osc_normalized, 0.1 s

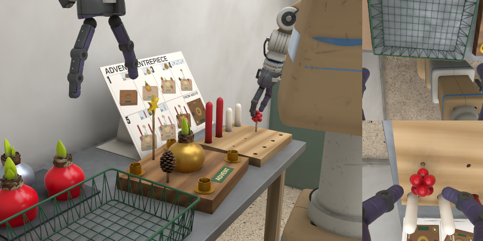R 323 -545 102, 25 -3 -97, 14 99 0, 46, tips 0 -31 146, 0 31 146. L 372 171 337, 0 0 -100, 0 -100 0, 126, tips 0 75 146, 0 -74 147. Base. Camera -11 650 464, 44 -84 -31, -89 -46 0

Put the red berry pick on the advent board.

[0.003, 0.002, -0.024, 0.000, 0.000, 0.000, 0.40, 0.000, 0.007, 0.000, 0.000, -0.007, 0.000, 0.000, 0.000, 0.000, 0.000, 0.000, 0.000, -1.00, 0.000, 0.000, 0.000, 0.000, 0.000, 0.000, 0.000, 0.000, 0.000]
